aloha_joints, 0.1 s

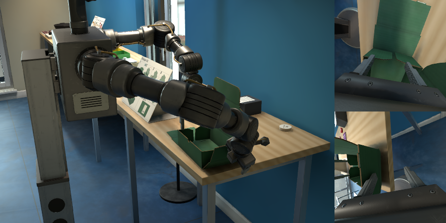R joints 82 60 -114 96 -24 17 -61, 534 -309 74, 24 63 -74, 24 -78 -58, 75. L joints 94 5 -115 91 -65 4 89, 502 54 88, 0 0 -100, 100 4 0, 84. Torso joints 847. Base. Camera -93 -1437 739, 29 89 -34, 95 -32 -3
[1.646, 0.083, -2.007, 1.596, -1.135, 0.069, 1.554, 0.76, 1.432, 1.044, -1.989, 1.677, -0.424, 0.288, -1.068, 0.68, 0.847, 0.000, 0.000, 0.000]

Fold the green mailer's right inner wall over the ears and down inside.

[1.634, 0.082, -2.015, 1.587, -1.127, 0.060, 1.547, 0.76, 1.390, 0.990, -1.957, 1.724, -0.352, 0.281, -1.009, 0.69, 0.846, 0.000, 0.000, 0.000]
